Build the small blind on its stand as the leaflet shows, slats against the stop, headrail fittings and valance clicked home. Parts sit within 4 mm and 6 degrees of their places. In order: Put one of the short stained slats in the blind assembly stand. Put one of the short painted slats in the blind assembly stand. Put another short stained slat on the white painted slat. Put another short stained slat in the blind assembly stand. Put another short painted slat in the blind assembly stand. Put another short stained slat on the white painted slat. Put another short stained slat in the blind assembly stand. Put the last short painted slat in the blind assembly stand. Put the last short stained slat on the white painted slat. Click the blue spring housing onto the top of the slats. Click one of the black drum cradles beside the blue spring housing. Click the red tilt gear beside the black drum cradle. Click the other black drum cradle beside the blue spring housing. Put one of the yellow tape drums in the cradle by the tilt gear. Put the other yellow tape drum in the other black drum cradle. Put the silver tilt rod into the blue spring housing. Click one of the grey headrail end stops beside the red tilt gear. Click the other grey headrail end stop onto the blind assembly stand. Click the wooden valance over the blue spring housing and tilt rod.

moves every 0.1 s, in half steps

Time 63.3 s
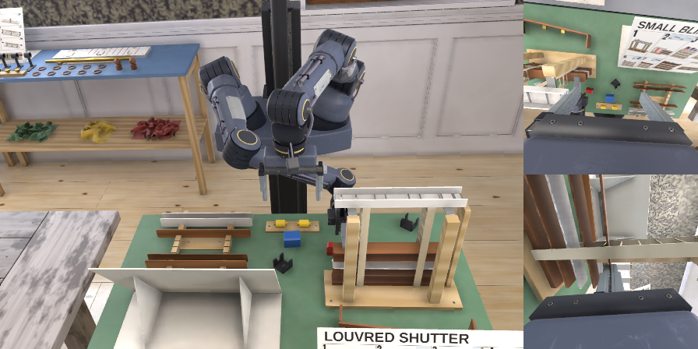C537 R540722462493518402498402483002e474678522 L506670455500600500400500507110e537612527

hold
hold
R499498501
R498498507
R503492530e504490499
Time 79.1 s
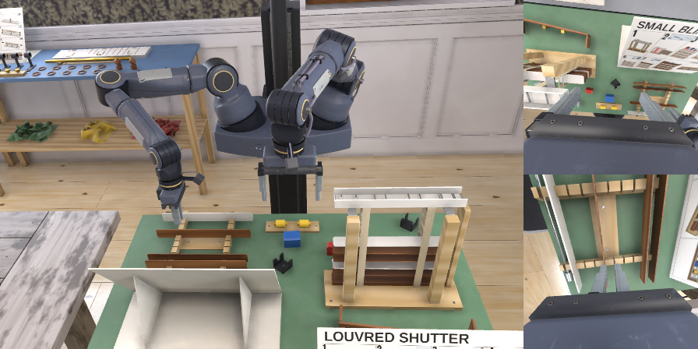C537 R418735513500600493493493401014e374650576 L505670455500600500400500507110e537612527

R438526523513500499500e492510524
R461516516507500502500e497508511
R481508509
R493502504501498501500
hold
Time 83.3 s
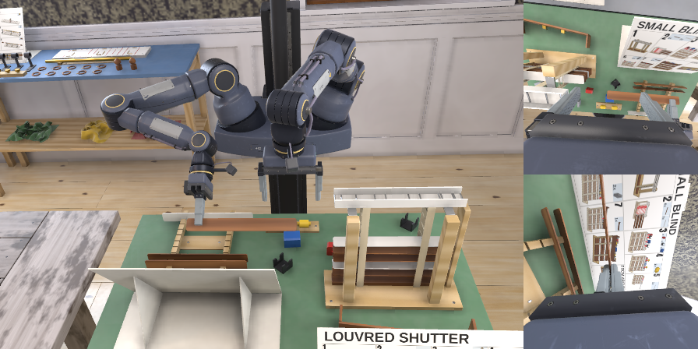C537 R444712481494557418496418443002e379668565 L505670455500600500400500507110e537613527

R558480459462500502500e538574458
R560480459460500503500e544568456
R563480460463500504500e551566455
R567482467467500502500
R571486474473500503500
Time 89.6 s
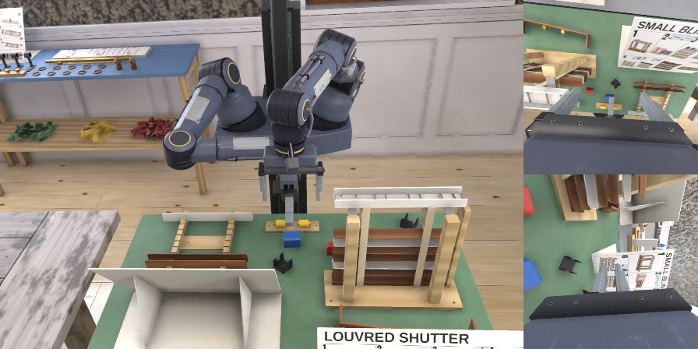C537 R501717483494556418496417444014e430676523 L505670455500600500400500507110e538612527

R390522509536500498500e380488546
R388520506536500498500e388486555
R389520505536502498500e395482559
R388518504536502498500e401474564
R389518505536500498500e414474566
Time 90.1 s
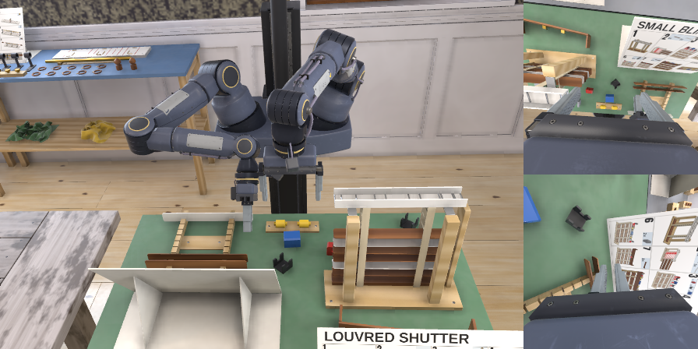C537 R472723485496580440494440420014e401671537 L505670455500600500400500507110e538612527

R392518505536500498500e424472565
R392518505536500498500e437474562
R392516505536500498500e450478555
R389516505536500498500e459480550
R391516507536500498500e468484542
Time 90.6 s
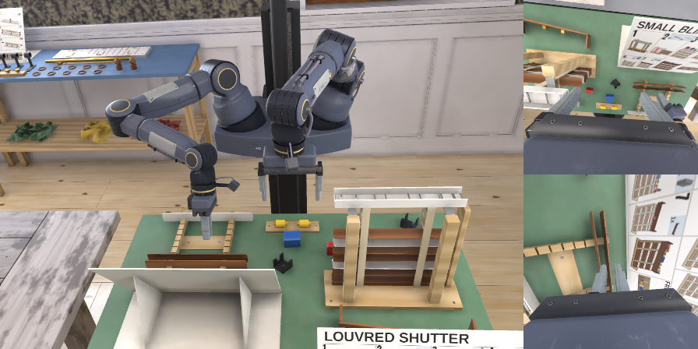C537 R443728486498595468493468405014e385664553 L505670455500600500400500507110e538612527

R392516508534500499500e478486530
R393520510531500499500e483498526
R396524510528500499500e489502518
R400534514526500499500e492512515
R407538516521500500500e494516514
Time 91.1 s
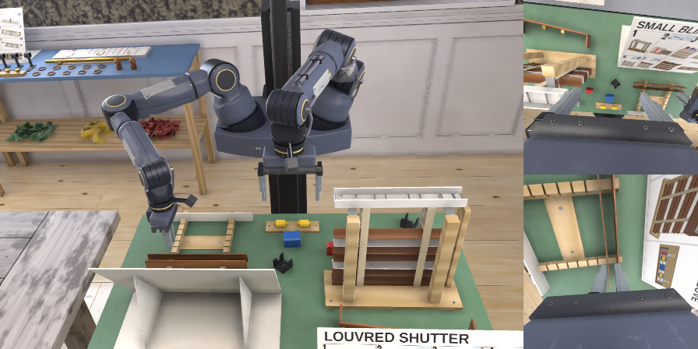C537 R415735488500600494493494400014e381664561 L505670455500600500400500507110e537612527

R427532514514500501500
R454520509507500502500
R478510506504500502500
R493504504
R499500501
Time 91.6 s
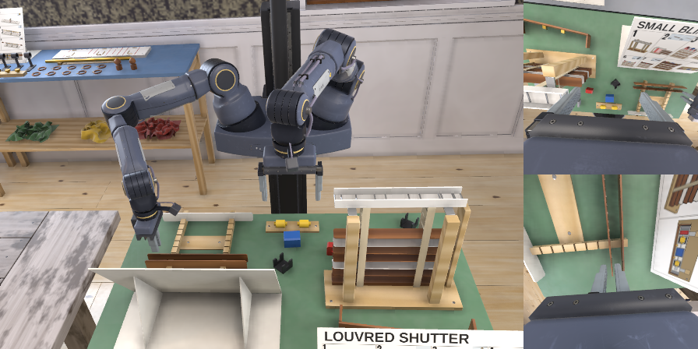C537 R406739490500600500493500400014e380666562 L505670455500600500400500507110e538612527

hold
hold
hold
R503510500
R503526500
R503536500
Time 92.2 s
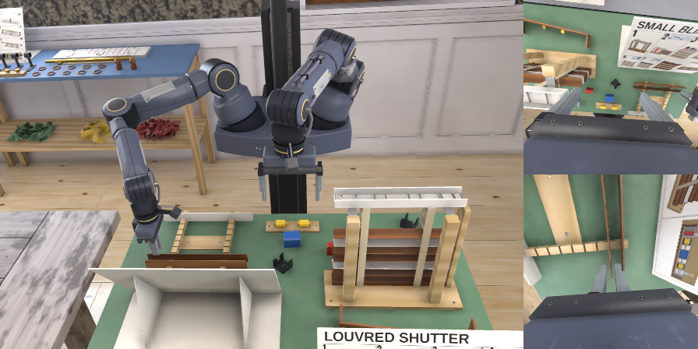C537 R406743490500600500493500400014e380667562 L505670455500600500400500507110e538612527

R500536500
R501534501
R503528503500498500500
R501514501
R501504501
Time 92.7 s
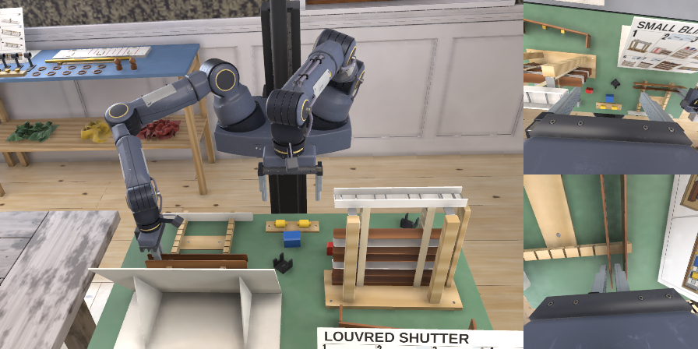C537 R406750490500600500494500400014e381671561 L505670455500600500400500507110e538612527

hold
R501498501500500500486
hold
hold
hold
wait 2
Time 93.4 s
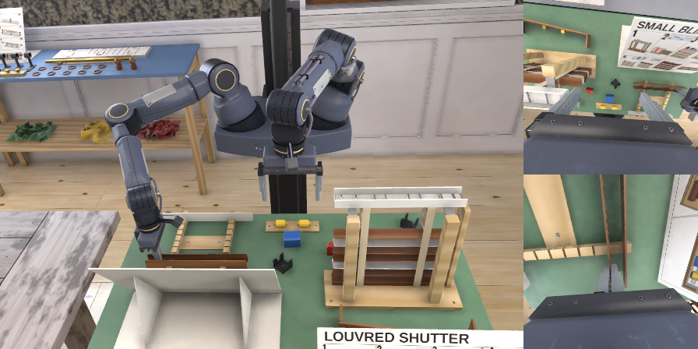C537 R406750490500600500494500400002e381671561 L505670455500600500400500507110e538612527

R507476502e499496501
R513452502497500500500
R521430497493502501500
R529424493487502501500
R539430487477500502500
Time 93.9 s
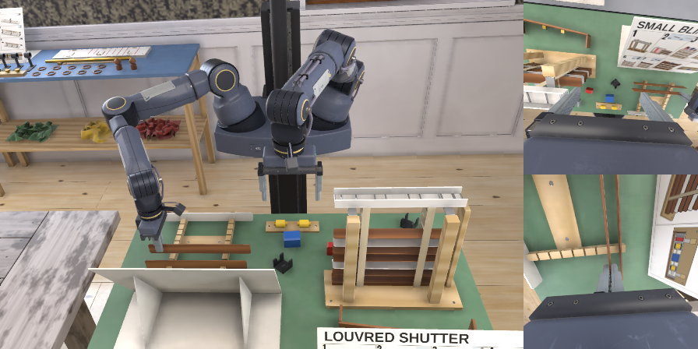C537 R410738489500600495493495400002e380665562 L505670455500600500400500507110e538612527

R542444484469500501500e487486522
R546450480463500501500
R544452480462500502500
R546452480462500502500
R546452480462498502500
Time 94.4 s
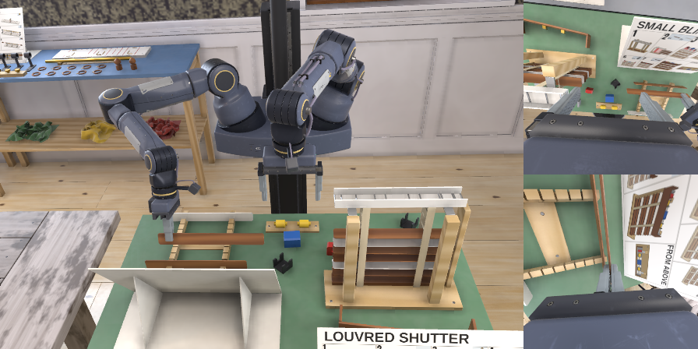C537 R421725483497594465493465407002e377661568 L505670455500600500400500507110e537613527

R545452481463498504500e497506508
R545450481464500502500 Le501502499
R548452481463500501500
R548458481462500502500
R549458480462500502500
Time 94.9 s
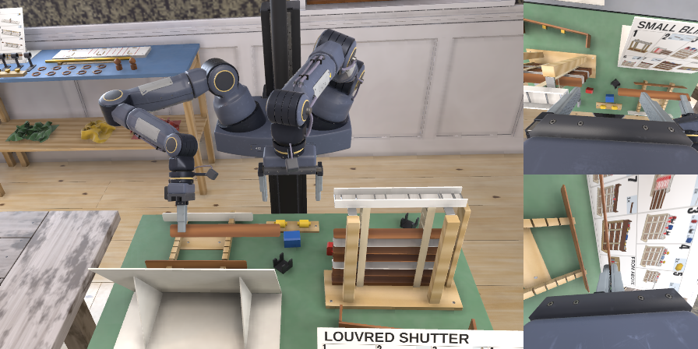C537 R432713478496577436495436423002e377663568 L505670455500600500400500507110e538612526

R553462482462500502500
R553466482464500502500e517548477
R556468482463500504500
R559472482463500504500
R560474484462500502500
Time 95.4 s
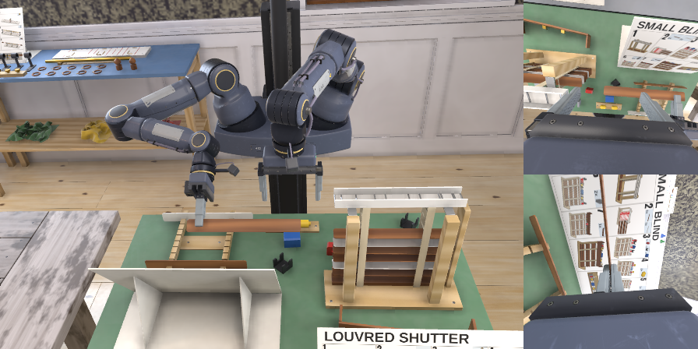C537 R446705473494552415497414448002e382675562 L505670455500600500400500507110e538613526

R562474482462500502500
R566476484462500502500e547564463
R569480487467500502500e550556460
R573482489473500503500e555548456
R577488490480500502500
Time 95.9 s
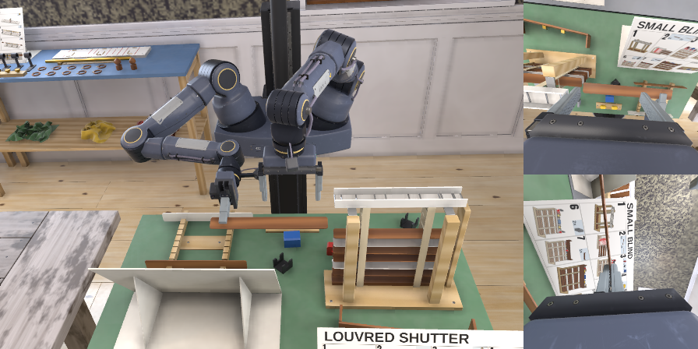C537 R463700468493524403498403476002e394688551 L505670455500600500400500507110e538613527

R573494494487500501500
R562496498
R548496500496500501500
R530498500
R514500501
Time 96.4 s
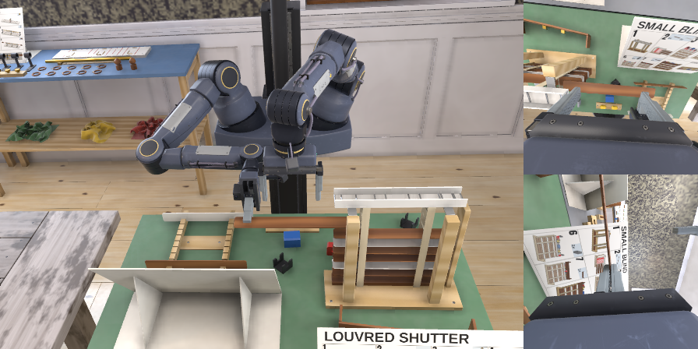C537 R477699467493517402499401483002e405692542 L505670455500600500400500507110e538613527

R504498502
hold
hold
hold
R514500501
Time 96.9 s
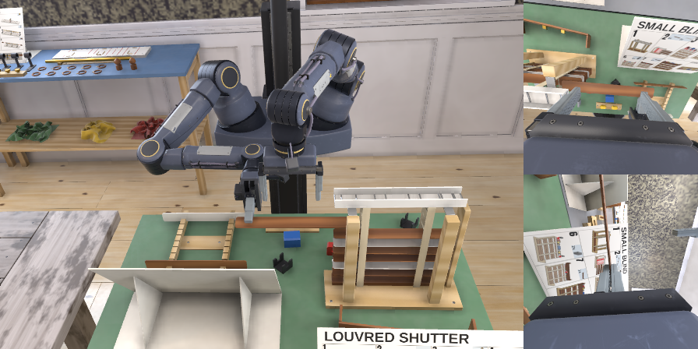C537 R478699467493517402499401483002e406692542 L505670455500600500400500507110e538613527

R531500499501498499500
R547500498e538494471
R557498498e548482460
R568498498e563486457
R581498497e573480453
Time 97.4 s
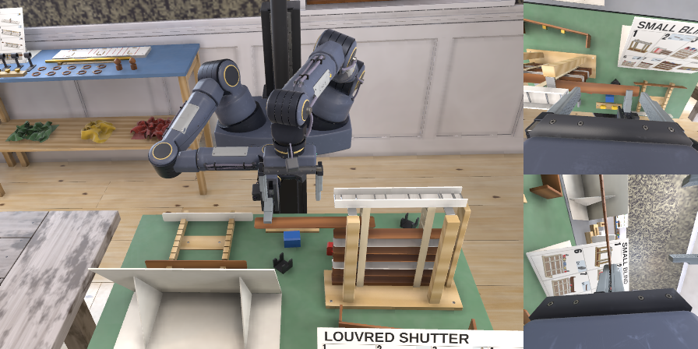C537 R492699465494518402499402482002e416690534 L505670455500600500400500507110e538613527

R587498498e583474452
R588498496e586478458
R587500498e586474464
R587498498e585470469
R589496498e591472475
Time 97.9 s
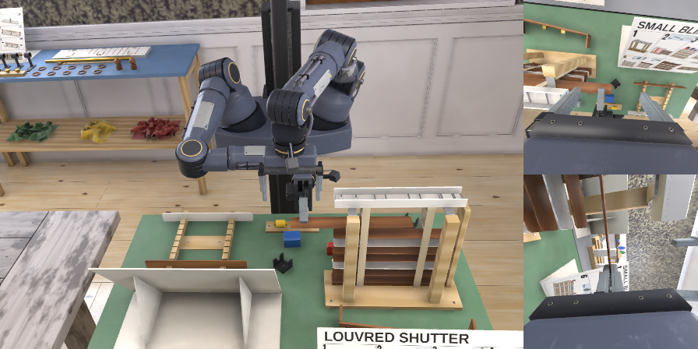C537 R515699464494518402499402482002e438683523 L505670455500600500400500507110e538613527

R588500496e590472481
R587498498e588476488
R581498497e583474493
R567500500e570472497
R550502499e551482500
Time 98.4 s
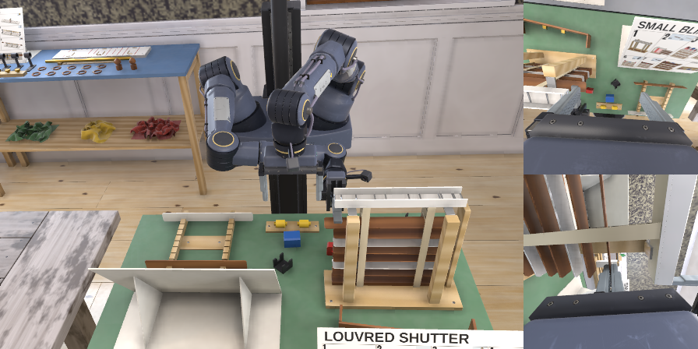C537 R535699463494518402499402482002e460677520 L506670455500600500400500507110e538612527

R534502499e537494502
R525504501
R517502501
R510500502
hold
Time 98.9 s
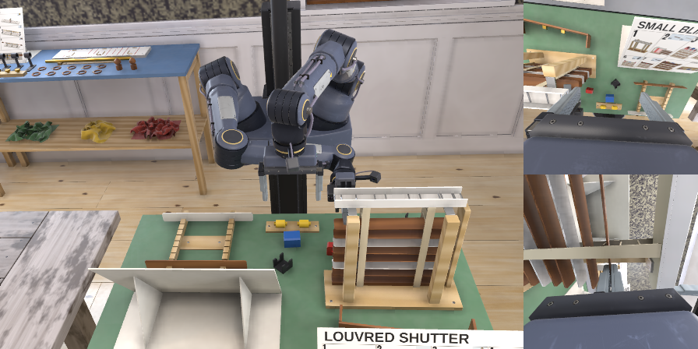C537 R540700462494518402499402482002e467676521 L505670455500600500400500507110e538613527

hold
hold
R500498503
hold
hold
R501498501
R500498503
hold
hold
hold
R499498501500500500512
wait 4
R500498503
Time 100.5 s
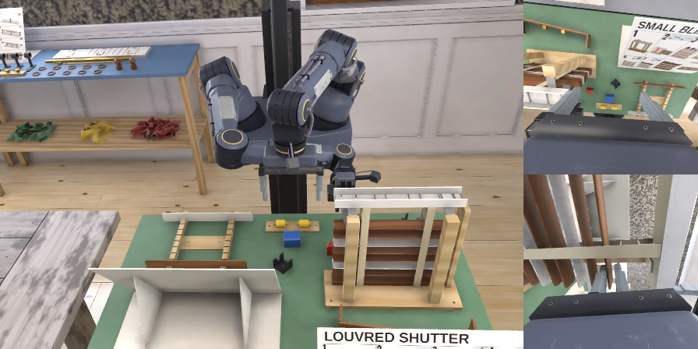C537 R540700462494518402499402482014e466676521 L506670455500600500400500507110e538613527

R501498507
R503494527
R503492551e506482497
R486496571504500499500e495474494
R464504583510500499500e476488494
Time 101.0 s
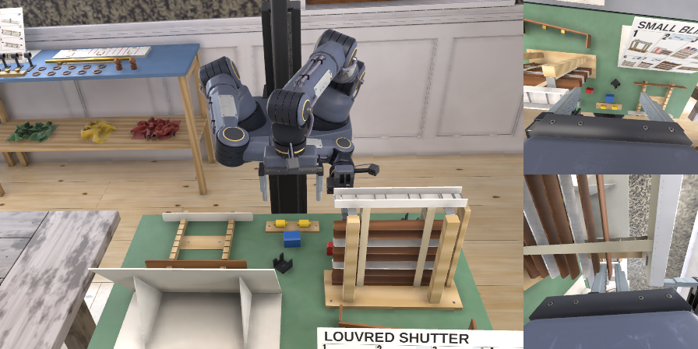C537 R539700471494519402498402481014e467673520 L506670455500600500400500507110e538613527

R436516579520502498500e448510496
R417526566526502499500
R407532561528502499500e419502497
R407534559530502500500e418488498
R405532556530502500500
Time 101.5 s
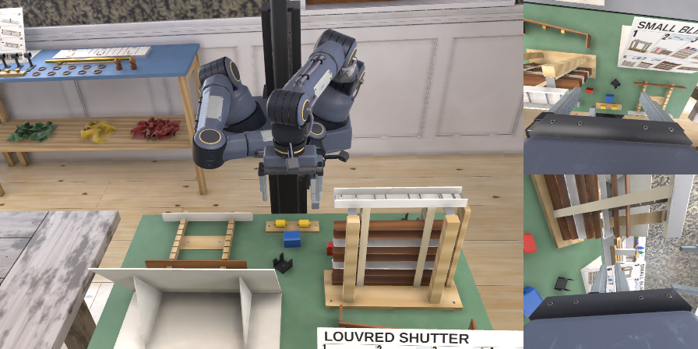C537 R520706489494540408497408460014e449673519 L506670455500600500400500507110e538612527

R403532554531502499500
R398530551533502498500
R398530548534502499500e385514530
R397528544534500499500e380510543
R397526541534500499500e377506554
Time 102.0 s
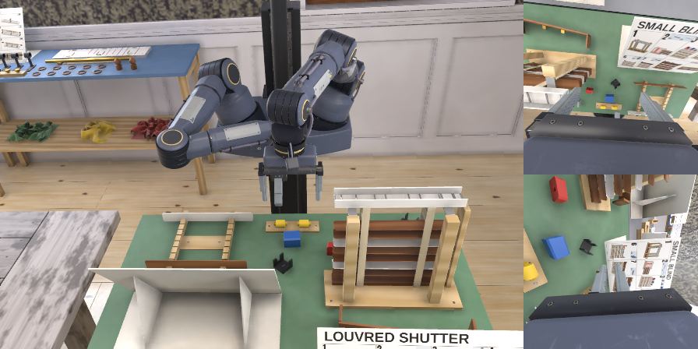C537 R494714502495564423496423436014e422676526 L505670455500600500400500507110e538613527

R396526539534502499500e373500565
R396526539534502499500e378492577
R396524539533500498500e379482592
R397524541533500498500e388480603
R397522541534500499500e402480609
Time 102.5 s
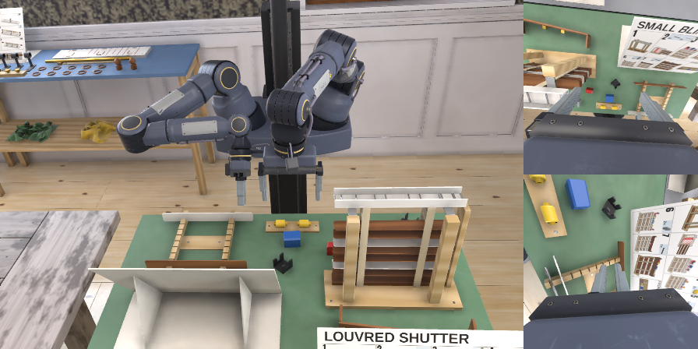C537 R467721512497584445494445416014e392673547 L505670455500600500400500507110e538613527

R397524541536500498500e414472614
R399522540536500498500e429466612
R399522540534502499500e441468609
R400520541533500498500e459468601
R398522542533500498500e468472596
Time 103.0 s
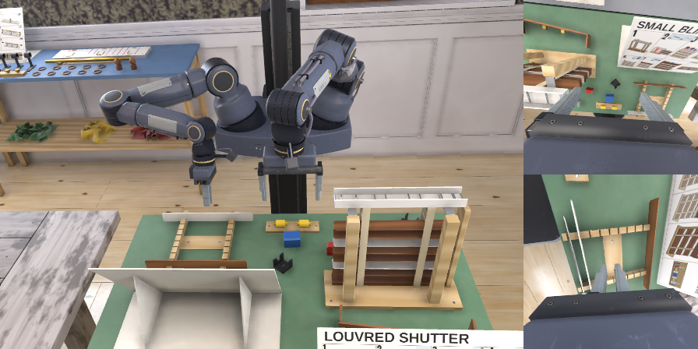C537 R440727522499597474493474404014e374665577 L505670455500600500400500507110e538612526

R400526541531500499500e475474584
R403532541527500500500e485484573
R406540541521500500500e491492567
R414542539518500500500e492500560
R439532531511500501500
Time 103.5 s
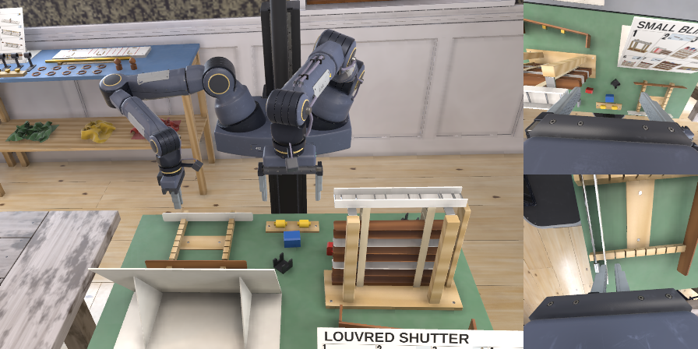C537 R415736533500600496493496400014e370661597 L505670455500600500400500507110e538613526

R461520519507500502500
R480510510504500502500
R491504505
hold
hold
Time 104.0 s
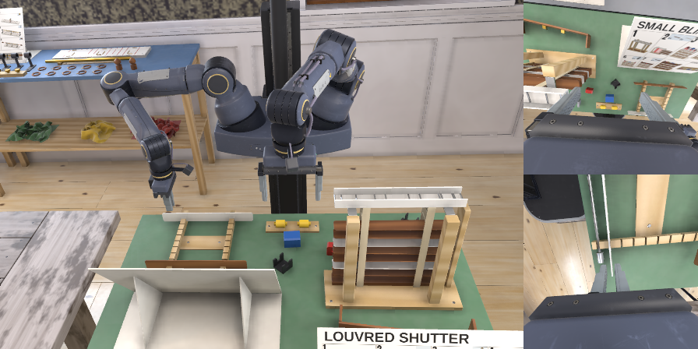C537 R409740535500600500493500400014e370661600 L505670455500600500400500507110e538613526

R501500501
R501512501500500500500
R500526503
R500534503e501526499
R500536500e503534497
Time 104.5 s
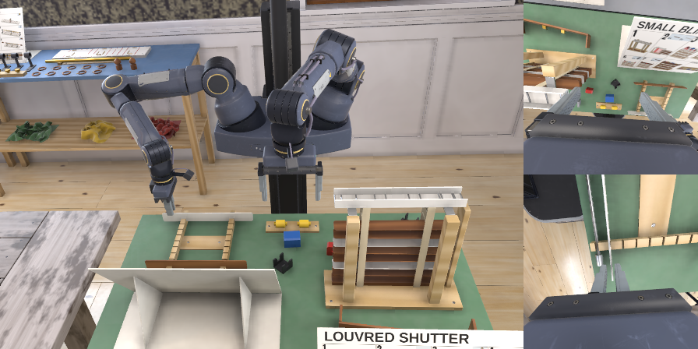C537 R409745536500600500493500400014e370664600 L505670455500600500400500507110e538613526

R501534501
R501530501
R501516501
hold
hold
R501498501500500500486
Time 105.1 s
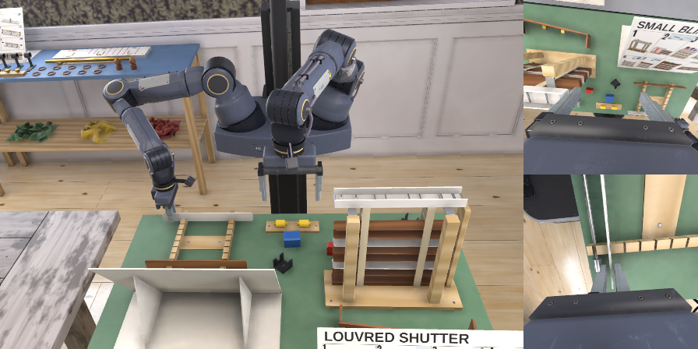C537 R409751535500600500493500400014e370669600 L505670455500600500400500507110e538613526

hold
hold
hold
hold
hold
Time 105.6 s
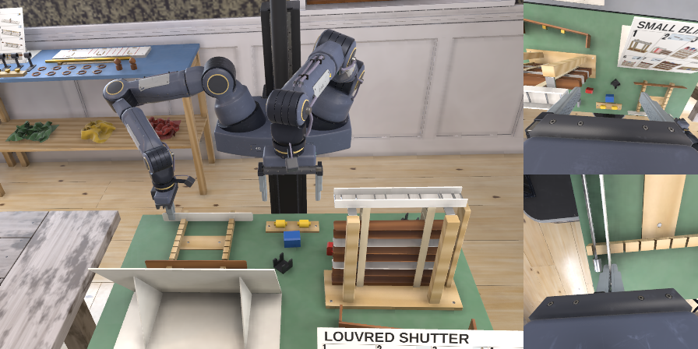C537 R409751535500600500493500400002e370669600 L505670455500600500400500507110e538613526

R507474502
R514450501
R522428491493500501500e497466497
R528422478487500501500e499472493
R535428458477500502500
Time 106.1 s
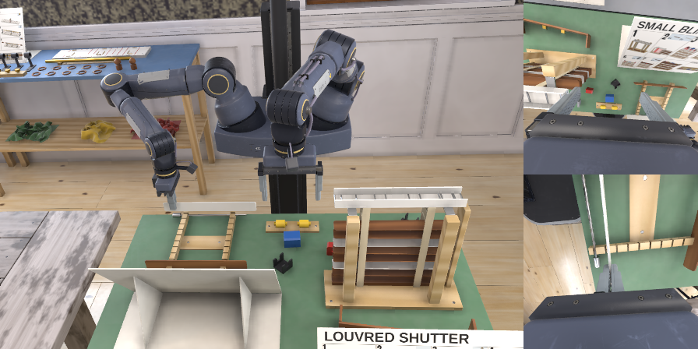C537 R413736532499600494493494400002e370662599 L505670455500600500400500507110e538613526

R540438443467500502500
R542444436462500502500e502502482
R543444434460500501500e501508483
R543444434460500501500e504514475
R542444433460500503500e505510466
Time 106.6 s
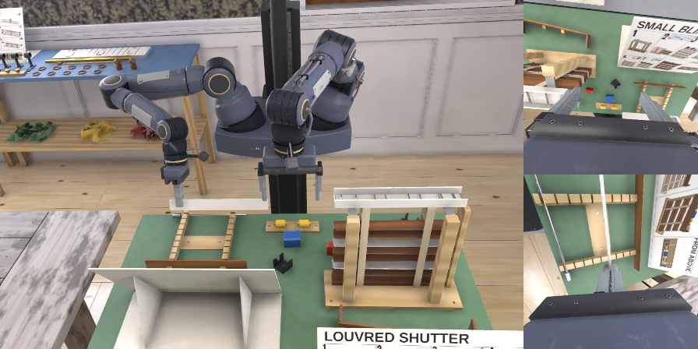C537 R424722515497592461493461408002e370662594 L505670455500600500400500507110e538613526

R542444436462500502500e505514466
R542442436462498502500e509516459
R543444437462498502500e511520455
R546446437460500503500e514524447
R547450439462500502500e517532447
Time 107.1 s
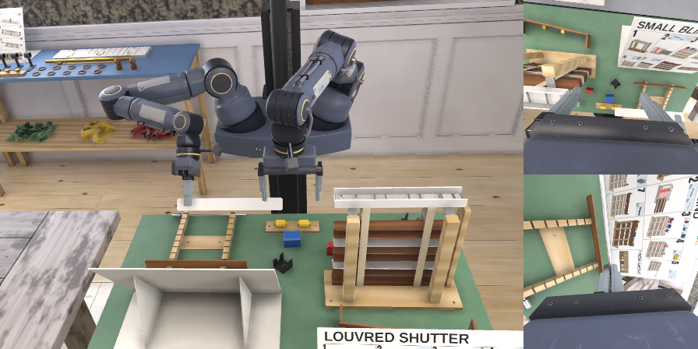C537 R434708498495574433495432426002e372666583 L505670455500600500400500507110e538613526

R550454439462500502500e522540443
R553460439462500502500e525544440
R556464439460500503500e532548437
R556466439460500503500e536548438
R557468441460500503500e543552440
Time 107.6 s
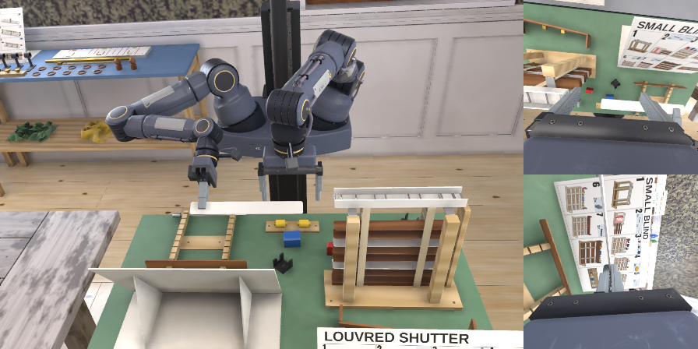C537 R448698481494547412497412453002e380677567 L505670455500600500400500507110e538613526

R558472442462500502500
R561472445462500502500
R566474451464500502500
R573478462470500503500e560540444
R577486475480500502500e561534445
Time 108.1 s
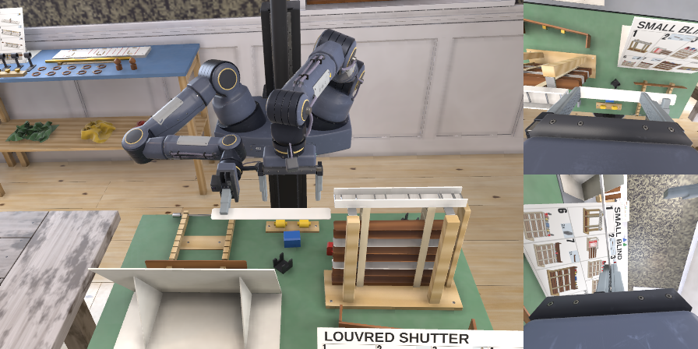C537 R465693468493519402499402481002e393688552 L505670455500600500400500507110e538613527

R574492487487500501500e560524450
R563496495e552516459
R550496499497498500500
R530498500
R513498502
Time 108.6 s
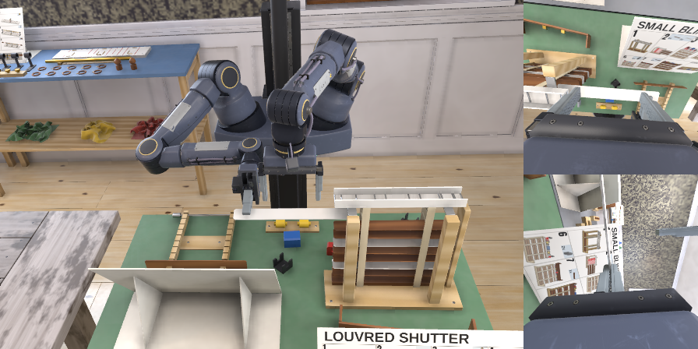C537 R477692467494514401499401486002e405692542 L505670455500600500400500507110e538613527

R504498502
hold
hold
hold
R514498501497502500500
R530498500
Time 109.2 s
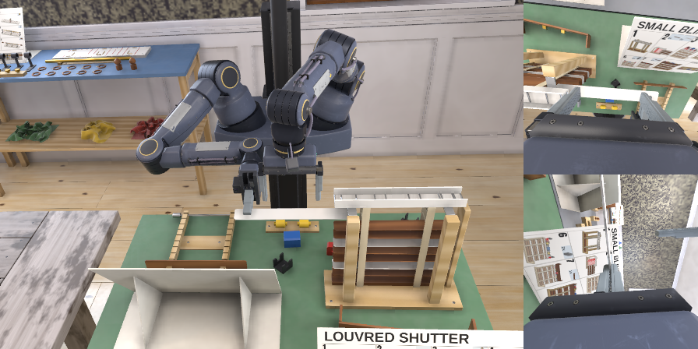C537 R478692466493514401499401486002e406692541 L505670455500600500400500507110e538613527

R545500500
R555500499e547490463
R568498498e561476454
R581498497e573478453
R587498498e581470452
